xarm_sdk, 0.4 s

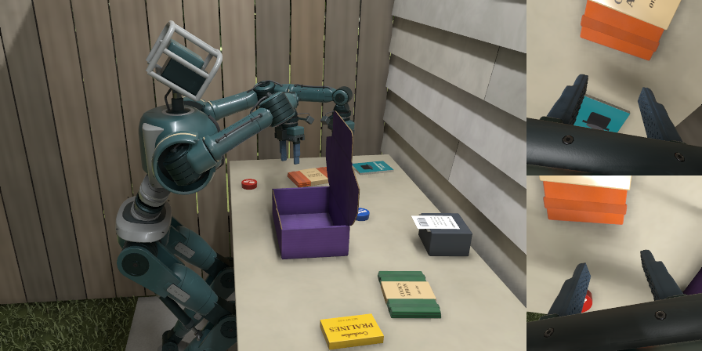R 403 92 907, 2 -12 -99, 53 -84 11, 60. L 607 180 899, 0 0 -100, -32 95 0, 60. Base. Camera 149 -1556 1547, 9 92 -39, 99 -10 -1
right.set_servo_cartesian([403.2, 91.8, 907.1, 173.5, 2.7, 31.8])
right.set_gripper_position(461)
left.set_servo_cartesian([606.6, 180.0, 899.3, -179.8, -0.2, -161.3])
left.set_gripper_position(461)
base.move(0.0, 0.0, 0.0)

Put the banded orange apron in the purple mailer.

right.set_servo_cartesian([402.9, 121.0, 899.8, 178.5, -0.4, 16.6])
left.set_servo_cartesian([609.9, 174.9, 896.3, -179.8, -0.2, -165.8])
base.move(-0.1, 0.0, 0.0)
